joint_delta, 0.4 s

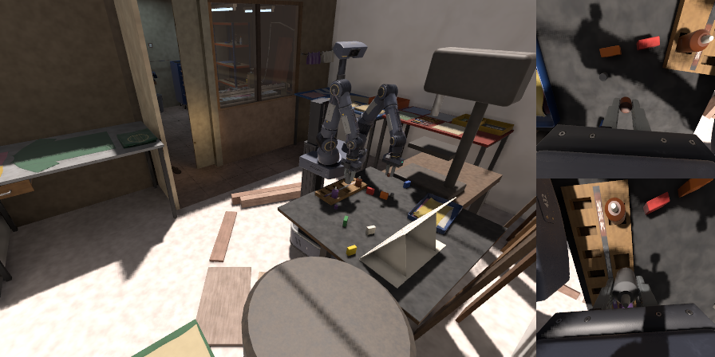R joints -58 20 -67 141 -4 28 -86, 272 -230 930, 1 -1 -100, 99 -12 1, 36. L joints -45 46 -19 102 -6 44 -59, 413 1 927, 0 0 -100, -100 6 0, 20. Torso joints 546. Base. Camera 989 -1538 1759, -64 58 -51, 67 74 0

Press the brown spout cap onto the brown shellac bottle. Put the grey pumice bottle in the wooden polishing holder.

R701599701524592356441495 L466491503537501481529494 B500500500
